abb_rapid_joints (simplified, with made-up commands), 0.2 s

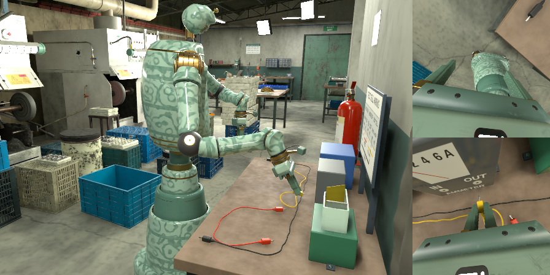R joints 1 31 4 102 43 -84 51, 450 -442 56, 46 -19 -87, -37 -93 0, 13. L joints 50 47 -78 125 88 -109 110, 321 177 97, 0 0 -100, 0 -100 0, 110. Torso joints 366. Base. Camera 89 -1508 510, 3 97 -23, 100 -3 0
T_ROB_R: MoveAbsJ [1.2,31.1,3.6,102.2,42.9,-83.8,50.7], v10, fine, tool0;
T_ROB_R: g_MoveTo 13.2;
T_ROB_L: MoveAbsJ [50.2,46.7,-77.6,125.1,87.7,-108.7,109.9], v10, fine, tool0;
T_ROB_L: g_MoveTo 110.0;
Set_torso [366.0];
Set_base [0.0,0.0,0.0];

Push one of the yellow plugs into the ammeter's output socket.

T_ROB_R: MoveAbsJ [2.0,30.6,3.6,101.7,42.1,-84.6,51.8], v20, fine, tool0;
T_ROB_R: g_MoveTo 0.0;
